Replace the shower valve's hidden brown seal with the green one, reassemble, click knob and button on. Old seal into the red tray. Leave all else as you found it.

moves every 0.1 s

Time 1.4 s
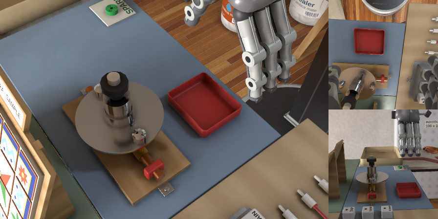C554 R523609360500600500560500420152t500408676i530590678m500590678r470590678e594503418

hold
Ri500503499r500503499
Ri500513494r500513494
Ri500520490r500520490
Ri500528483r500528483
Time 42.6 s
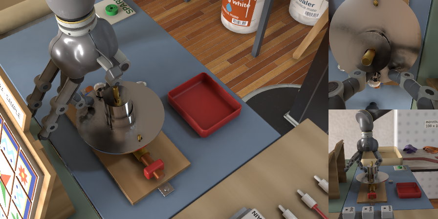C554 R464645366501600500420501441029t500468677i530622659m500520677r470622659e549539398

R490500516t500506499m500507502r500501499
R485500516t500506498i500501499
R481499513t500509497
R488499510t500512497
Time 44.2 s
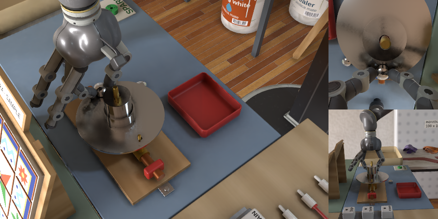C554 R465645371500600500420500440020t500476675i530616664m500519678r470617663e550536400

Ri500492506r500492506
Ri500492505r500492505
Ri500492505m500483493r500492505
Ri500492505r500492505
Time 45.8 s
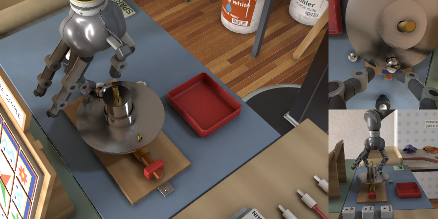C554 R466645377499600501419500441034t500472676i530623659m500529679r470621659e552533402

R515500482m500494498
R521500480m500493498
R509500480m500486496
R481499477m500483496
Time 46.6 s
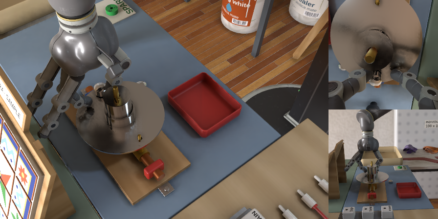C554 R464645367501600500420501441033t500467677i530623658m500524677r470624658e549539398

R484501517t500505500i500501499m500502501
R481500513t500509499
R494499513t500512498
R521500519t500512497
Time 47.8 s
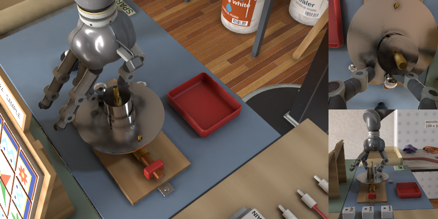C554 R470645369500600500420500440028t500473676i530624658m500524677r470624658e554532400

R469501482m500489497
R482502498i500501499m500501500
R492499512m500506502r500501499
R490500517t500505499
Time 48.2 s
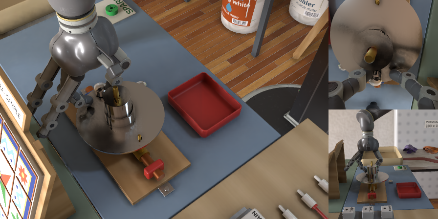C554 R464645367501600500420501441032t500467677i530625657m500523677r470624657e549539398

R484500516t500506499
R480500514t500509498
R487499511t500512498
R504500508t500513497
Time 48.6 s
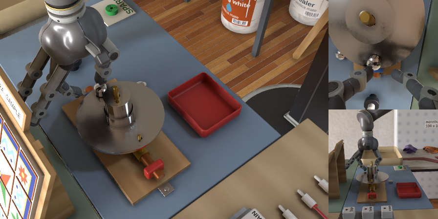C554 R459646373501600500420501441030t500471676i530625657m500525678r470625657e546541401

R516499504t500510498
R517499496
R511500491t500505500m500495500
R504501494t500498501
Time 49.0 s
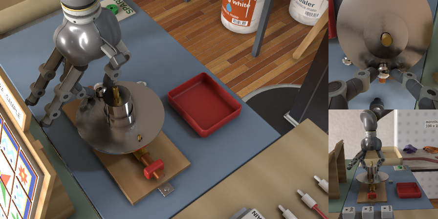C554 R465645372500600500420500440023t500477675i530625657m500523678r470625657e550536401

R501501497t500498501m500495500
Rt500499500m500499500
R500500500t500505499i500498502m500494498r500498502
R500498501t500510497i500493506m500487495r500493506
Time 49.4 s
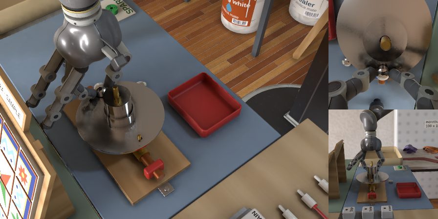C554 R465645371500600500420500440021t500476676i530624658m500520678r470624657e550536400

Rt500513496m500483493
R500497500i500492506r500493506
R500496500t500512496i500492506m500483494r500492506
Ri500492506r500492506
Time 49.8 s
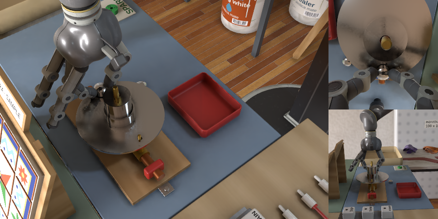C554 R465645371500600500420500440019t500477676i530614665m500520678r470614666e550536400

Ri500492505r500492506
Ri500492505m500483493r500492505
Ri500492505r500494504
Rt500506498i500498501m500491497r500499500
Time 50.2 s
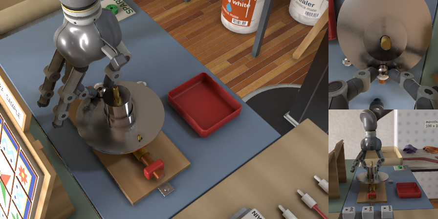C554 R465645371500600500420500440019t500477676i530605672m500520678r470606671e550536400

R500498500t500501500i500504497m500500501r500505497
R500499500t500499500m500502500
Rt500497500m500503500
R498500504t500496499i500502499m500503499
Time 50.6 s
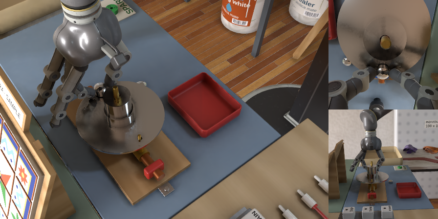C554 R465645371500600500420500440025t500474676i530609668m500522678r470611668e550535400

R494502511m500503499
R498503517t500499500i500504498m500503500r500503498
R510502517i500509494r500506495
R515499508i500510492
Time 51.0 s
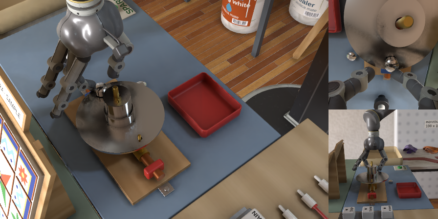C554 R466646378500600500420500440032t500472676i530616664m500528679r470613667e550534403

R509499495i500509493r500505496
R506501486r500506495
R509500483m500494498
R514500485m500492498
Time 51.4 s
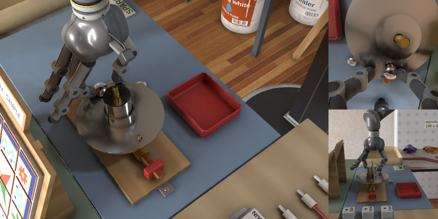C554 R468645373500600500420500441038t500472676i530623658m500534680r470614666e552532402

R516500492m500488497r500505496
R503501490m500486497
R478500480m500487497r500505496
R470501481m500491498r500505496
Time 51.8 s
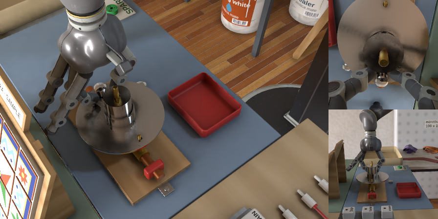C554 R465645366500600500420500440025t500472676i530623658m500521677r470617664e551535399

R483502497m500501500r500505496
R492499511i500501499m500505501r500505496
R490500516r500504496
R485500516t500506498m500504501r500503497
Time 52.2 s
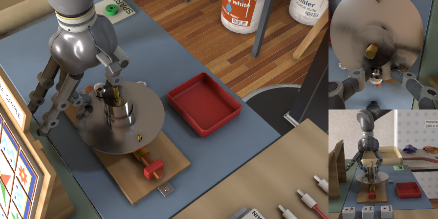C554 R463645368501600500419501441036t500465678i530623659m500524677r470621661e548539399

R480500515t500509498r500503497
R492499516t500512497i500502498r500505496
R520500521t500513496
R531499517t500506498
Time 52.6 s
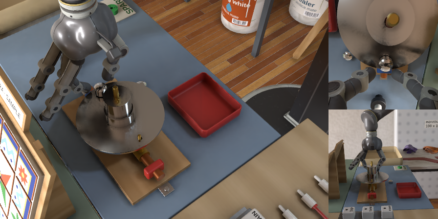C554 R465646377500600500420500441027t500475675i530622660m500526678r470624658e549536403

R518498501t500499500i500503497r500501499
R507501487t500497501
R508501483m500493498
R515500484t500498501i500504496m500493499
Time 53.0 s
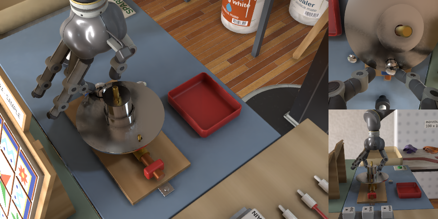C554 R467645376499600501419500442036t500473675i530622660m500533679r470624658e552532402

R520500484m500491498
R508500481m500485497
R481499477i500502498m500483496
R470501483m500492498
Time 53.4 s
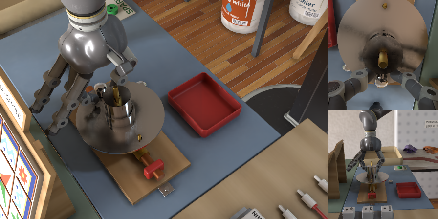C554 R465645366500600500420500440026t500472676i530621660m500521677r470624658e551535399

R482503499i500503497m500501500r500501499
R492499512m500504501
R490500517t500505499i500503497m500505501
R484501516m500503501
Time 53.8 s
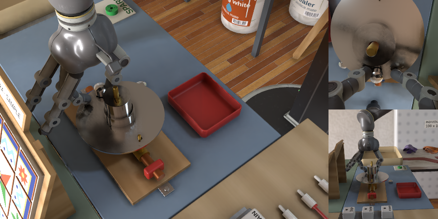C554 R463645369501600500419501441036t500465677i530620661m500524678r470625657e548539399

R481500513t500509498
R488499509t500512497i500503497
R505500508t500513497
R516499504t500509498i500503497
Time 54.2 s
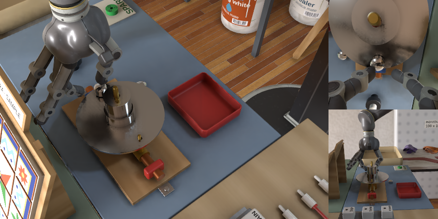C554 R461646374500600500420500440027t500475675i530618662m500525678r470625657e547539402

R517499495i500503497
R511500491t500504501i500507494m500495500
R504501494t500498501
Rt500498501m500495500
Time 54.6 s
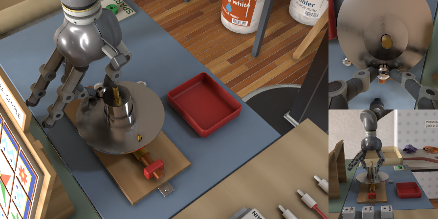C554 R465645372500600500420500440023t500476676i530623658m500522678r470625657e550536401

Ri500503497m500495500
Rt500505499i500500499m500495498r500498501
R500499500t500510497i500496503m500489496r500494505
R500498500t500514495i500493506m500484493r500493506
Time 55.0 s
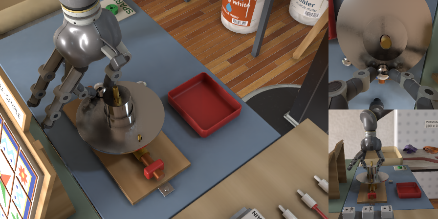C554 R465645372500600500420500440020t500476676i530622659m500520678r470621660e550536401

R500497500i500492506r500492506
R500496499t500513496i500492506m500484494r500492506
Ri500492506r500492506
Ri500492505r500492505
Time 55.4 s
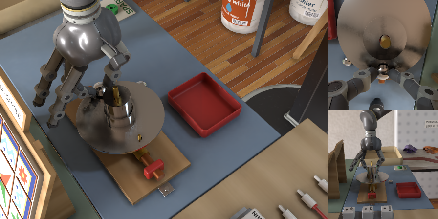C554 R465644371500600500420500440019t500477676i530612666m500520678r470612667e550536401

Ri500492505r500492505
Ri500492505r500492505
R500497500i500492505r500492505
R500491500i500492505r500492504
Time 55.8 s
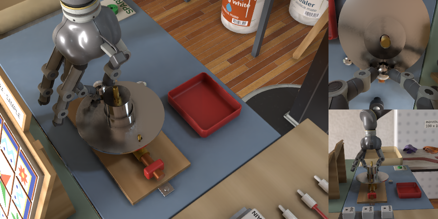C554 R465643371500600500420500440019t500477676i530602673m500520678r470602673e550535401

R499490505500502500500i500492504r500493503
R497493514500504500500
R492499528500509500500r500496502
R488505543500515500500i500498501
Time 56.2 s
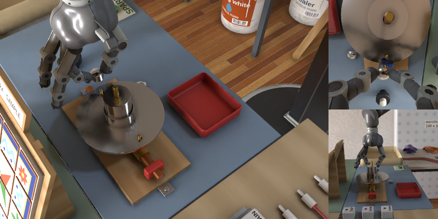C554 R462641380500600500414500449019t500478676i530596676m500520678r470596676e550534403

R485512554500520500500
R484515559500523500500e489507514
R485517560500523500500
R487518559500521500500
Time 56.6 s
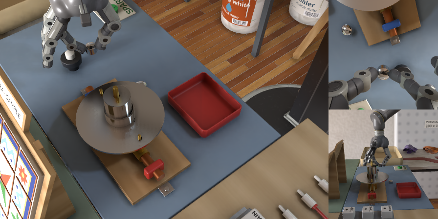C554 R456649406501600500402500481019t500478676i530595676m500520678r470594677e545537410

R487519550500519500500
R486522536500518500500
R486526519500516501500
R489530506501511501500
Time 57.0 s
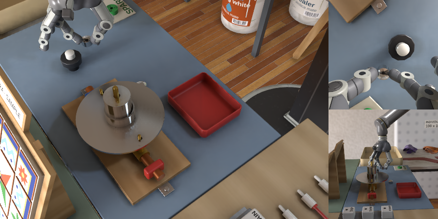C554 R450659420501600499400501507019t500478676i530595676m500520678r470594677e538544415

R493526501501506501500
R497518499500503501500
R500508500
R501502500500500500500
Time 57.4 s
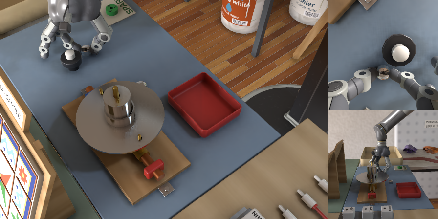C554 R449666420500600500401500511019t500478676i530595676m500520678r470594677e535550415

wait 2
R500500500t500509497m500487495
Rt500503499m500495499
Rt500499500m500501500
R500499500
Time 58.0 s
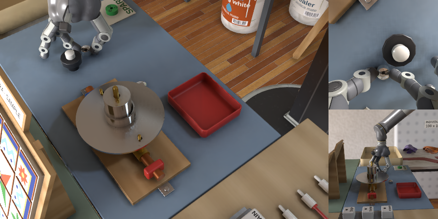C554 R448666420500600500401500511022t500477676i530595676m500522678r470594677e535550415

R500496500t500498500m500502500
R500491500t500497500m500502500
R502476498t500492500i500508496m500507500r500509496
R504461495500498500500t500484500i500517491m500515500r500519490
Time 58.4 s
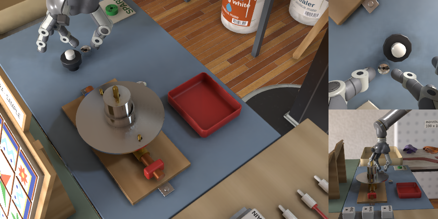C554 R449658419500600500401500511032t500472676i530599675m500527678r470599675e537547415

R510458487500493500500t500483500i500519489m500517500r500519489
R516463477500487500500i500516489r500515490
R520469462500483499500i500512490r500512491
R521472450500482499500i500510492r500510492
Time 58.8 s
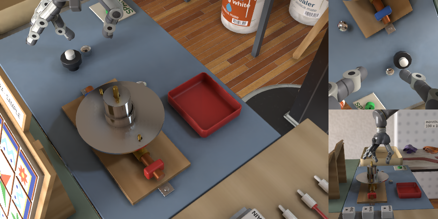C554 R456642406500600499401500490061t500457676i530619662m500541679r470620662e546535412

R521476443501481500500i500507494r500507494
R521478441501481500500i500504497
R522480441500481499500r500503497
R524484442500480499500
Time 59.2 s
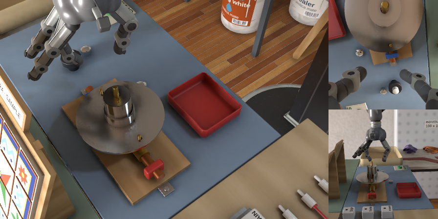C554 R466633380500600500408500461062t500457676i530625657m500542678r470622659e555529405

R523488444500481500500
R522492447500483499500
R516497460500488499500
R509503475500494500500r500504496
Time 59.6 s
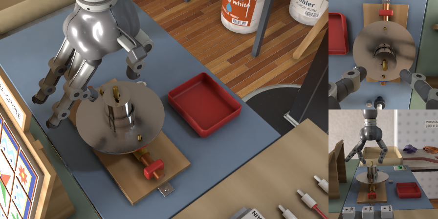C554 R474630360500600501419500441062t500457676i530625657m500542678r470622659e559528398

R505512488499497500500
R501519497t500504500m500495500r500503498
R500521500t500507500m500493500
R500518501t500507499i500498502m500490498r500501499
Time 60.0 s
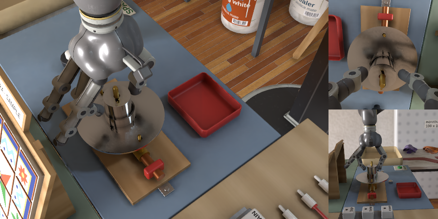C554 R475638358500600500420500440053t500460676i530624657m500537679r470624658e558530396

R500510501t500503500i500500499m500497500r500501499
Rt500505500m500495500
Rt500506499i500499500m500491498r500499501
R500500500t500515496i500499501m500477493r500494505
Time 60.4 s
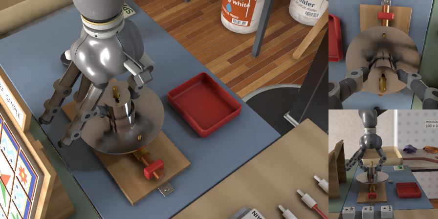C554 R475640358500600500420500440046t500463676i530619662m500533678r470624658e557531396

Rt500523493i500497503m500465487r500493506
Rt500524493i500494504m500465487r500492506
Rt500525492i500493505m500464486r500492506
Ri500492505r500492506
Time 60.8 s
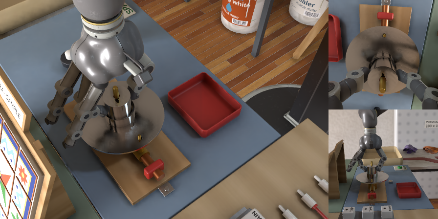C554 R475640358500600500420500440044t500465675i530613667m500532677r470614665e557531396

R500498500i500492505r500492505
R500489500i500492505r500492505
R500479500i500492505r500492505
R500472500i500492504r500492505
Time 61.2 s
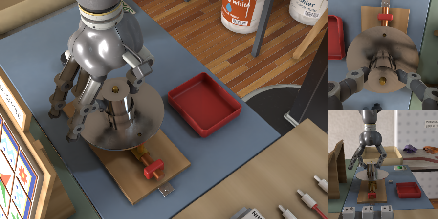C554 R475634358500600500420500440044t500465675i530603673m500532677r470604672e558530396

R500468500r500492504
R500466500
R500466500i500496502r500496502
R500469500r500496501
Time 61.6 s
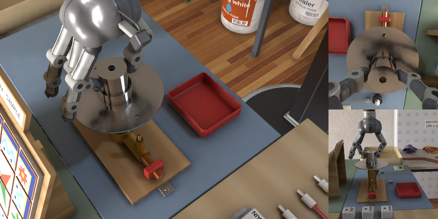C554 R475619358500600500420500440044t500465675i530597675m500532677r470597675e561526398

R500474502
R501481510
R502487521
R503492538
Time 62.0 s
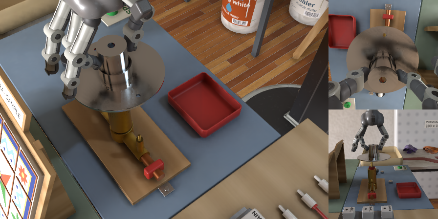C554 R475612364500600500420500440044t500465675i530595676m500532677r470594676e564523401

R503496552500501499500
R504505559
R505515560
R505526556
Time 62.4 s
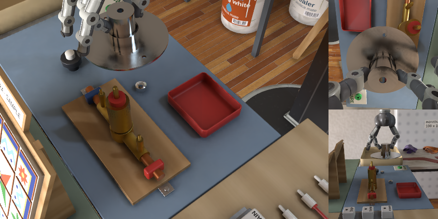C554 R477617390500600499420500441044t500465675i530595676m500532677r470594676e568516412

R504535551501501500500
R503541547
R503544544
R504547540
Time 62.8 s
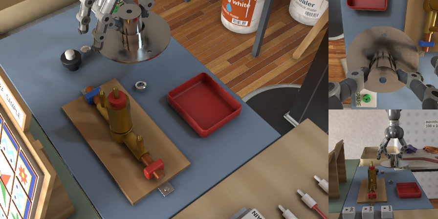C554 R479636411501600500419500441044t500465675i530595676m500532677r470594676e565517418

R503548534e483511505
R502543523e483513501
R501536513
R501525505
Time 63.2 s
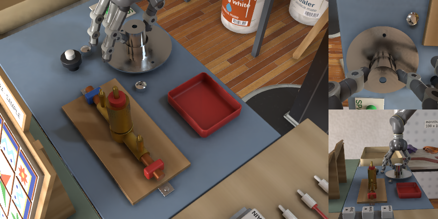C554 R480654420501600500419501441044t500465675i530595676m500532677r470594676e557522419

R501514501
R501505500
hold
R500500500
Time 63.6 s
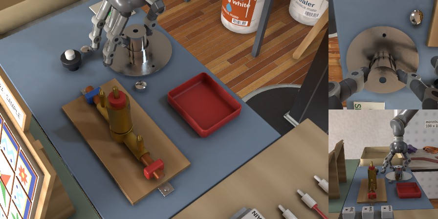C554 R480657420500600500419500441044t500465675i530595676m500532677r470594676e555524419

hold
R500501499t500519495m500473491
R500500500t500506499m500490498
Rt500499500m500501500
R500500500t500498500m500502500
Rt500497500m500503500
Rt500496500m500503500
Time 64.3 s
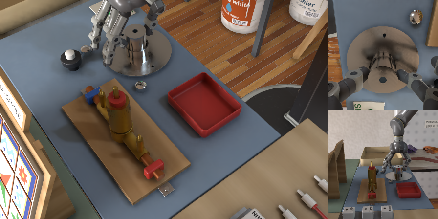C554 R480657420500600500419500441049t500462676i530595676m500535678r470594676e555524419

R500499500t500494500i500514492m500505500r500513493
R500496500t500497500i500517491r500517491
R501493499500501500500t500498500i500517490r500522488
R504490493500505500500i500516489r500514491
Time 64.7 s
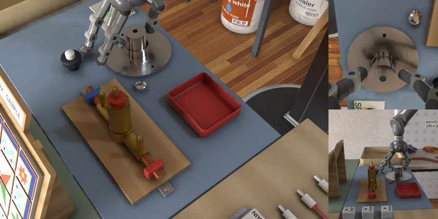C554 R480655420500600500419500442057t500458676i530611668m500539678r470611667e556523419

R508488485500511500500t500501500i500514489m500499500r500513490
R511486474500520500500t500504500i500508493m500494500r500506495
R511485465500529500500t500500501i500505496m500499500r500508493
R505485460500532500500t500500501r500505496
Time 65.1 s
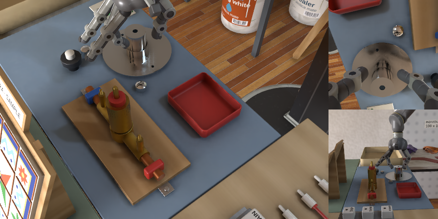C554 R484649409500600500405500469053t500460676i530623659m500536678r470622660e562520413

R499485458500533500500t500499500r500503497
R495485457500533500500
R494484456500532500500
R497483455500532500500
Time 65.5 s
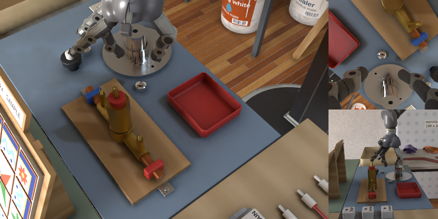C554 R482642390500600500402500519056t500459676i530625657m500538678r470624657e566521402

R499483455500533500500
R499484456500533500500
R496486457500533500500
R490488461499533500500
